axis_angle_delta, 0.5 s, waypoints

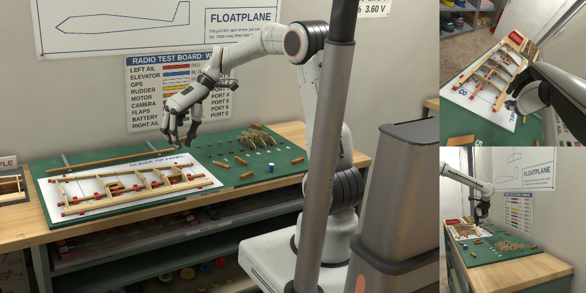R 576 172 100, -1 5 -100, 0 100 5, 16, tips 21 48 177, 34 85 179, 9 85 178, -14 57 94, -30 55 85. Camera -654 720 669, 80 -45 -40, -47 -88 4

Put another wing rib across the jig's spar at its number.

position: 5.2 -18.1 -0.1; rotation: -0.97 0.25 0.00 0.5; thumb: 0.0 0.0 0.0; index: 0.0 0.0 0.0; middle: 0.0 -0.1 0.0; ring: 0.0 0.0 0.0; little: 0.1 0.0 0.0
